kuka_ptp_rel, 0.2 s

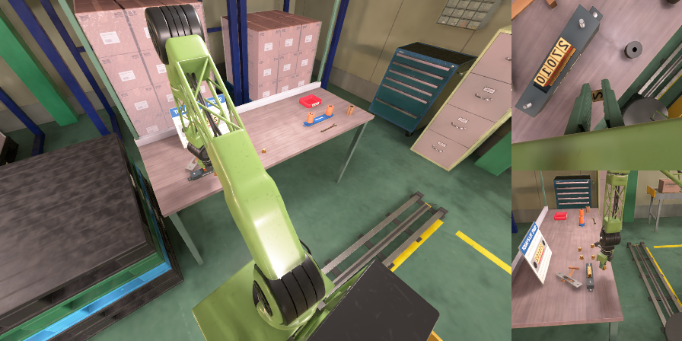R joints 8 51 124 -108 16 -37, 735 -161 56, 13 -29 -95, -70 -71 12, 18. Torso joints 816. Base. Camera 2 145 886, 53 -42 -73, -62 -78 0

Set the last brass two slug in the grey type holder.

PTP_REL {A1 0.60, A2 -0.33, A3 -0.65, A4 0.10, A5 -3.44, A6 -8.25}
GRIP(9.8)
